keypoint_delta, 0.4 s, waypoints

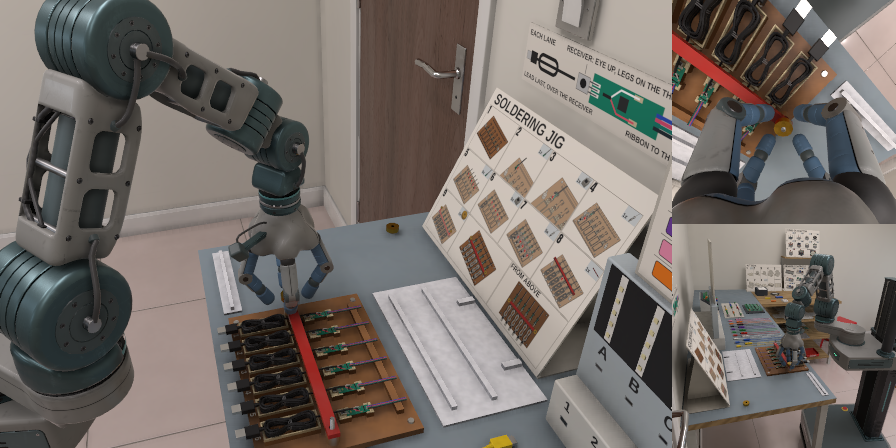R -86 606 759, 1 100 0, -20 0 98, 43, tips 0 -31 157, 30 0 157, 0 31 157, -31 0 157. Base. Camera 1459, -1 53 85, 100 2 0

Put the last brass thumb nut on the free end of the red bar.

R512478516497501499503501500t500499500i500500500m500500500r500500500 B500500500
